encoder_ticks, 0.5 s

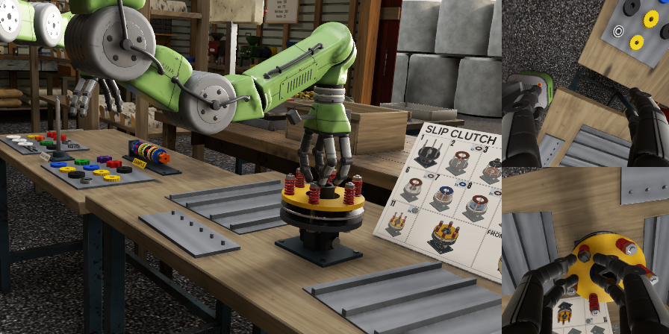R joints 21 2 47 67 117 152 34, 502 -355 997, 1 -1 -100, 47 88 0, 23, tips 18 -20 147, 18 19 147, -18 19 147, -18 -19 147. L joints 22 38 37 27 135 126 -62, 621 416 1036, 1 0 -100, 100 9 1, 126, tips 19 74 147, 18 -74 147, -18 -74 146, -18 74 147. Torso joints 820. Base. Camera -482 -799 1250, 83 52 -22, 54 -84 6
2282,2065,2580,2805,3378,3772,2440,23,18,-20,147,18,19,147,-18,19,147,-18,-19,147,2299,2475,2468,2358,3589,3487,1345,126,19,74,147,18,-74,147,-18,-74,146,-18,74,147,820,0,0,2048

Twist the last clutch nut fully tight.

2283,2068,2568,2806,3385,3764,2446,23,18,-20,146,18,19,147,-18,19,147,-18,-19,147,2299,2473,2471,2359,3588,3488,1344,126,18,73,148,18,-73,147,-18,-75,146,-18,75,146,820,0,0,2048
